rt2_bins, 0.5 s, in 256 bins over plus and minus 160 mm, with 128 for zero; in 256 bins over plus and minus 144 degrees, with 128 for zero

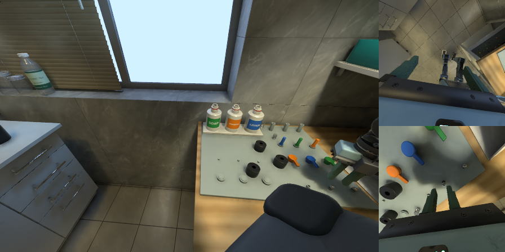R 154 -574 73, 0 0 -100, -93 -38 0, 24. L 362 236 350, 0 0 -100, 0 -100 0, 110. Base. Head -33 36. Camera 209 -47 455, 68 -44 -59, -54 -84 0

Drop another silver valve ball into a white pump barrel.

0 125 127 127 128 128 128 198 128 128 128 128 128 128 0 128 128 128 128 128
